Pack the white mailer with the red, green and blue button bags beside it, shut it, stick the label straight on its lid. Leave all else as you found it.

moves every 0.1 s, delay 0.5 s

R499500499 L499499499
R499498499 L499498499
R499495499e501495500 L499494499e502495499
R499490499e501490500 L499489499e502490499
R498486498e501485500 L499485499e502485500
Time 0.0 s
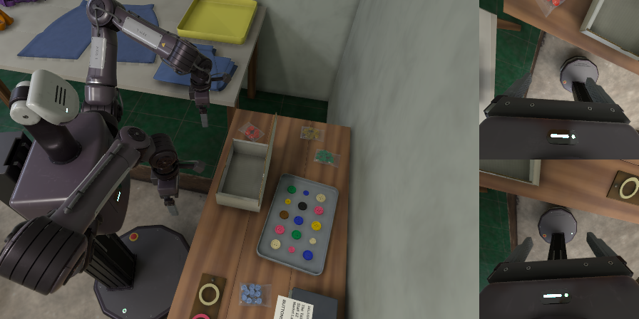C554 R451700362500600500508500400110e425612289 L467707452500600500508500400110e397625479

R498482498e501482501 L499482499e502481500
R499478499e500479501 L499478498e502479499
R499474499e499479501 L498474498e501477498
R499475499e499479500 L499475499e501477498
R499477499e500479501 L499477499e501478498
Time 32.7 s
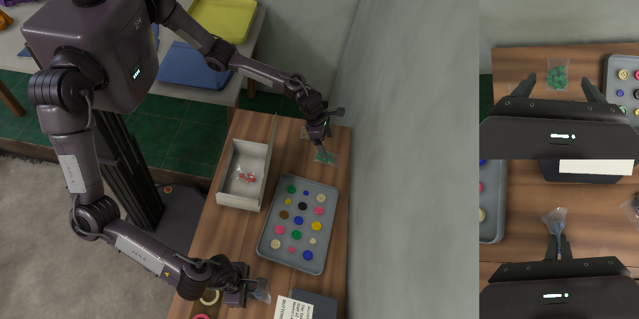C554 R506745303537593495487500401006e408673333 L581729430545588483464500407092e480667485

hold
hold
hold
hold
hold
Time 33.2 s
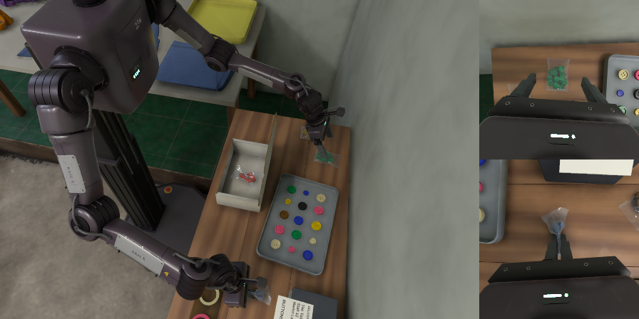C554 R506745303537593495487500401006e408673333 L581729430545588483464500407092e480667485

hold
hold
hold
hold
hold
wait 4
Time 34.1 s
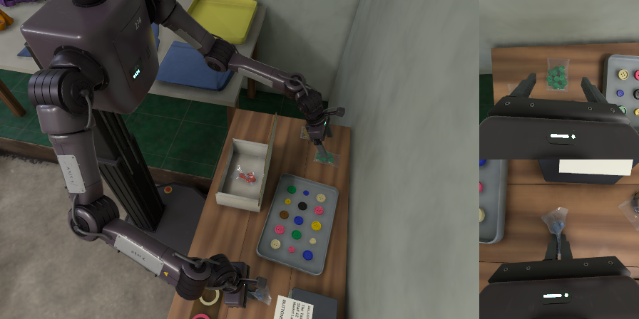C554 R506745303538593495487500401006e408673333 L581729430545588483464500407092e480667485

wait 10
R499498502
R498492502
R497485501
R496478501
R496475502
R497478502
R497484501e506500501
R498491501
hold
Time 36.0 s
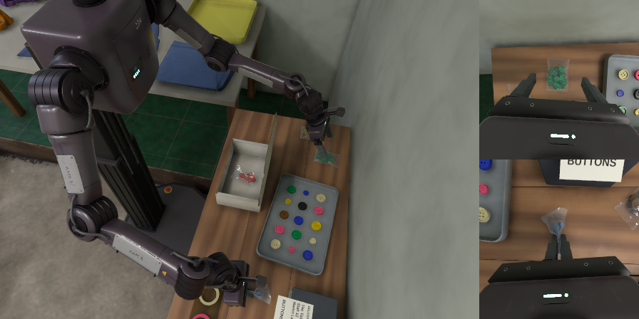C554 R506739303538593495487500401006e407672333 L581729430545588483464500407092e480667485

hold
hold
hold
hold
R497498510500501500500
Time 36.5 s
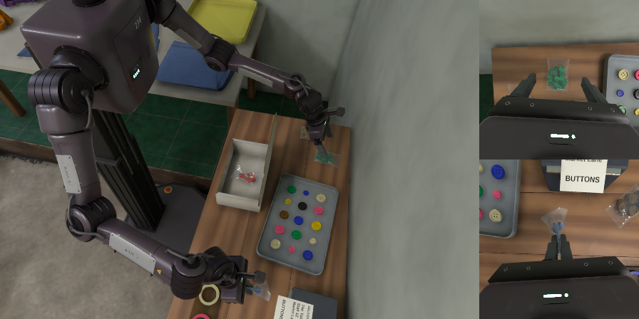C554 R505732303538593495487500401006e406672333 L581729430545588483464500407092e480667485

R493497520499502500500
R489496532497502499500
R486495541497503499500
R485493546498503499500
R485491546498503499500
R486490547499502499500
R488489547500502498500
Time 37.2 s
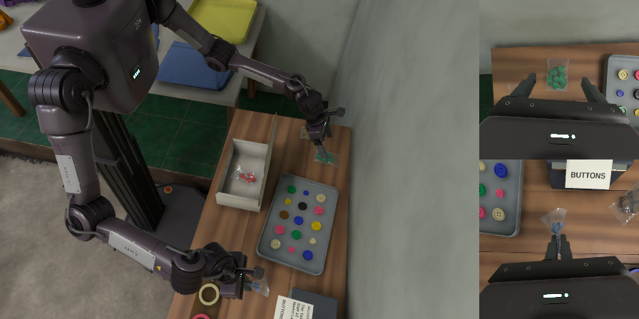C554 R503732309537592493485499401006e401675336 L581729430545588483464500407092e480667485

R490488548
R491487549500501499500
R494487549
R496489549501501500500
R499491549
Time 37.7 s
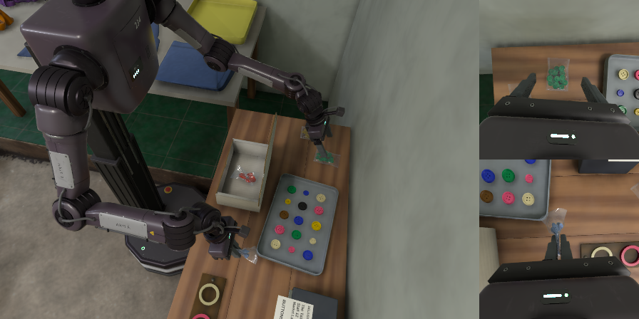C554 R496728334539591488480496402006e390679345 L581729430545588483464500407092e480667485

R501492549501501501500
R503494549502501502500
R505496550502500503500
R506499548502499504500
R507501544503499504500
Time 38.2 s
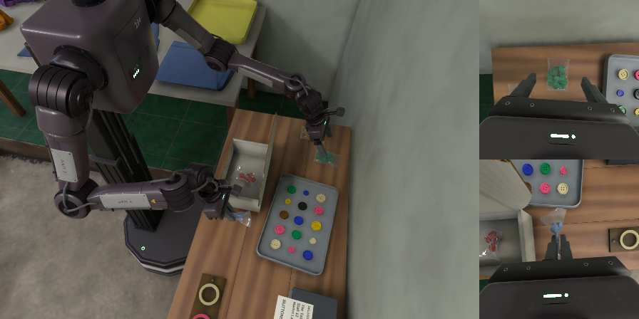C554 R493721360540591488478497403006e390684355 L581729430545588483464500407092e480667485

R505502534503500503500
R503501523502500502500
R501500511
hold
hold
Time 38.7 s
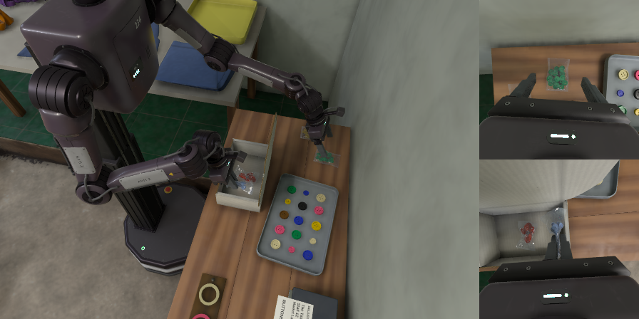C554 R496719387535593491478499403006e399688368 L581729431545588483464500407092e480667485

hold
hold
hold
R499500500
R499501499
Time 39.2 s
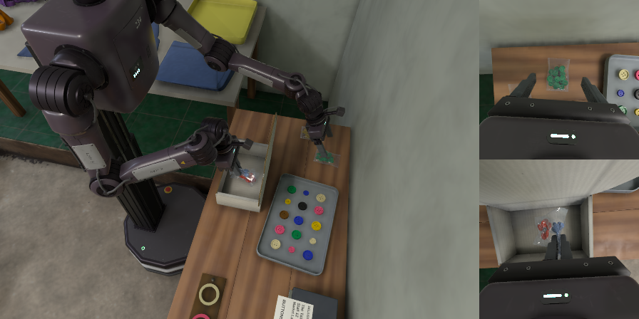C554 R498720395533594493478500403005e402688370 L581729431545588483464500407092e480667485

hold
hold
hold
hold
hold
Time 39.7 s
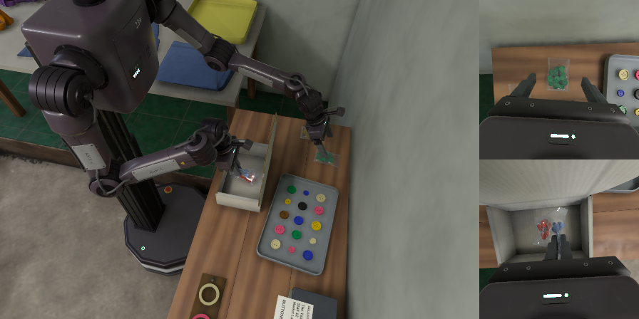C554 R498720395533594493478501403005e402688370 L581729431545588483464500407092e480667485

R500508500
R501518500
R502527499
R503533499e519490464
R503531498e519489469
R503526498e515490478
R501521500e511492486
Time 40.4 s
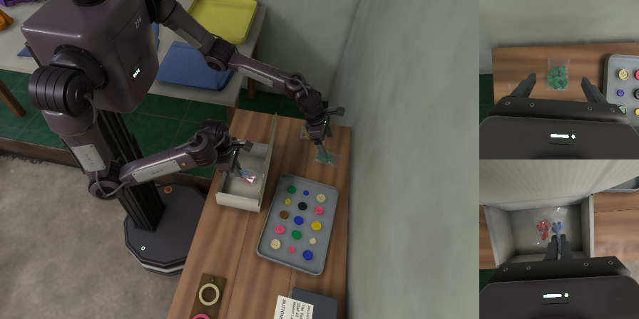C554 R498724395533594493478500403005e403687365 L581729431545588483464500407092e480667485

R500517500500500500527e509494491
R500509500
hold
hold
hold
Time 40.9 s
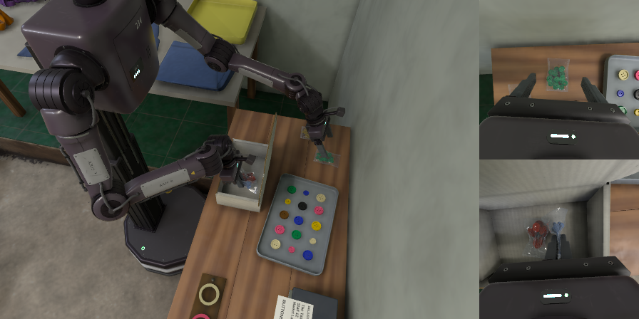C554 R500740394532594493477500403006e411682349 L581729430545588483464500407092e480667485

hold
hold
hold
hold
R499500500
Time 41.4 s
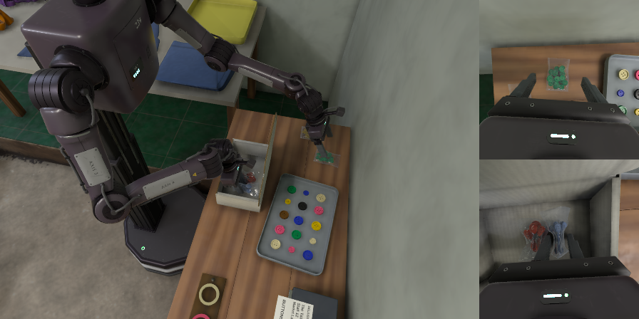C554 R501743394532594493477500403032e412681348 L581729431545588483464500407092e480667485

R499498500
R498489501
R496477502
R494464503500499500500
R493456499500500499500
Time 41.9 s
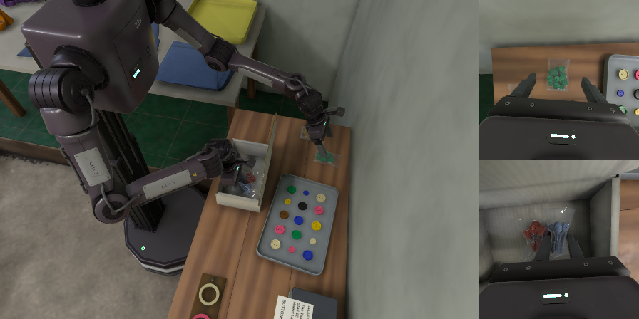C554 R501743394532594493477500403032e412681348 L581729431545588483464500407092e480667485

R495462482499503497500
R499473463498505495500
R501481451498505493500
R502484447498504492500
R502484446497504492500e490488466
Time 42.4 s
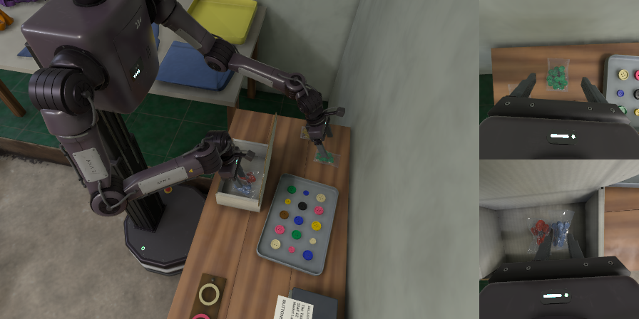C554 R499728394533594493478501402032e406686359 L581729430545588483464500407092e480667485

R501484447496505492500e490485463
R501483449496506492500e487482463
R500484453497505492500e485479465
R499487464498504493500e488480473
R498491476499503495500e491486482
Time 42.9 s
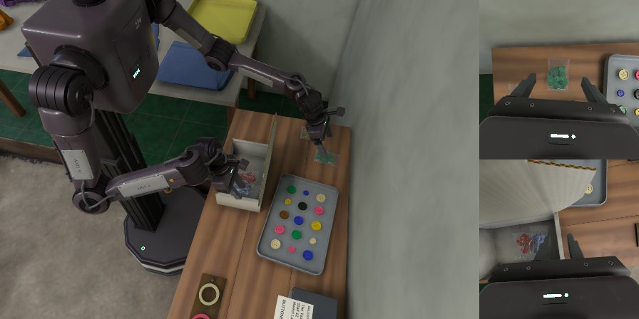C554 R499717369544589486470500405032e396683352 L581729430545588483464500407092e480667485

R499495488e497493491
hold
hold
hold
hold
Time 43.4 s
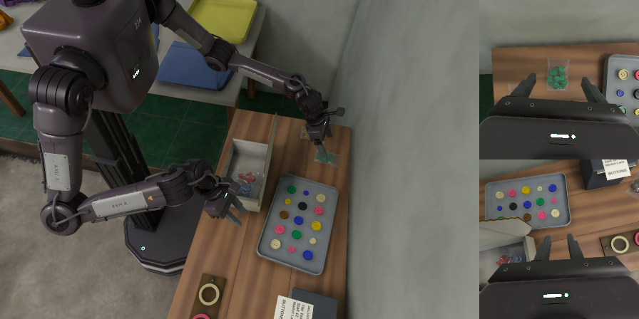C554 R499710347553582478462500408032e388673336 L581729430545588483464500407092e480667485

hold
R498499501
hold
hold
hold
L499506501
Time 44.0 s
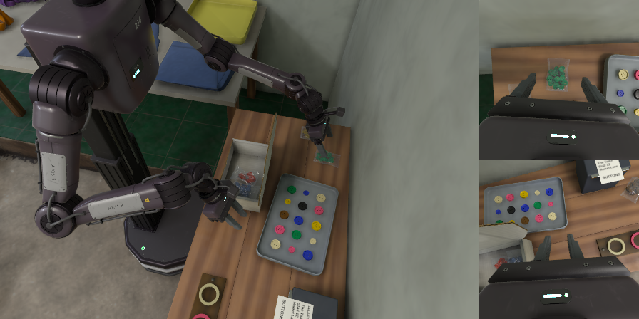C554 R500710346554582478462500408032e388673335 L581729430545588483464500407092e480667485

L500514501
L500521500
L501525500
L500523500
L500517501
L499513500
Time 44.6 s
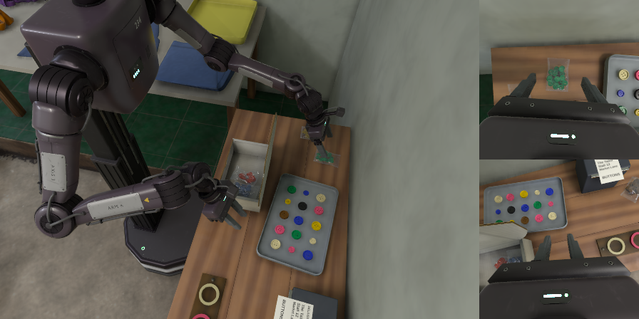C554 R499710346554582478462500408032e387673335 L581731431544588483464500407092e480666484

L499509501
L499504501
hold
hold
L498498502500500500460
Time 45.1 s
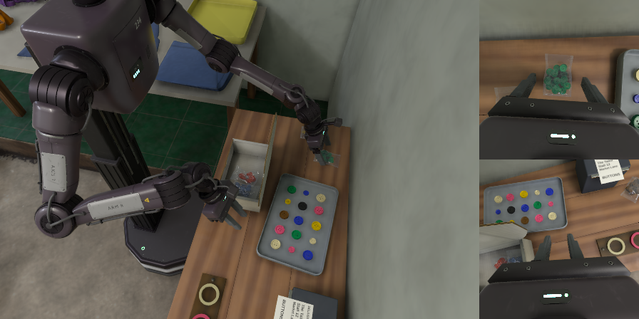C554 R499710346554582478462500408032e387673335 L582743430544588483464500407092e483663478

L498498502500500500460
L498498501500500500460
hold
hold
L498499502500500500460
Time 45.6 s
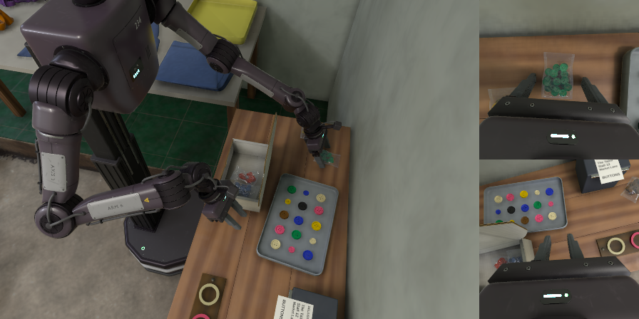C554 R499710346554582478462500408032e387673335 L582745430545588483464500407092e483662477

L498499502500500500460
L498498501499500500490
L498498501499500500490
L498499502500500499490
hold
L498498501500500500490
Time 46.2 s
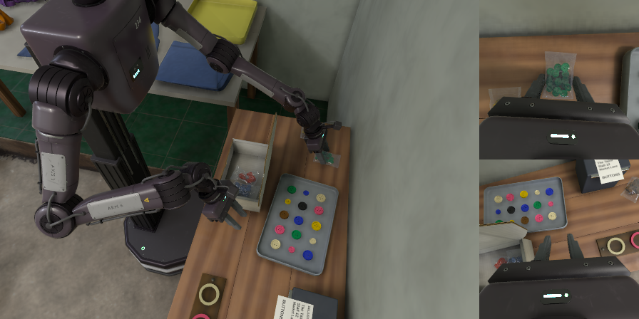C554 R499710346554582478462500408032e387673335 L582745430544588483464500407052e483662477

L498498501500500500490
L498499501500500500490
L498499502500500500490
L498498501500500500490
L498499501500500500490
